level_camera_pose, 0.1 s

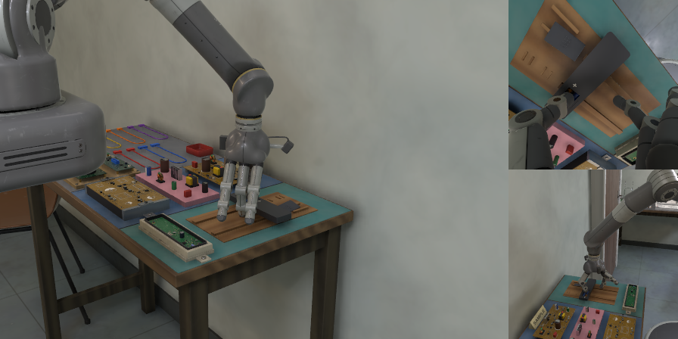R -11 480 1176, -1 100 3, -18 3 -98, 70, tips 0 -47 175, 30 124 157, 0 47 178, -30 125 157. Base. Camera 521, 0 33 95, 100 -1 0
R497620544499600503482503402070t500500500i500500500m500500500r500500500 B500500500

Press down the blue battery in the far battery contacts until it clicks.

R497623543497600498482498402075t500495503r500499501
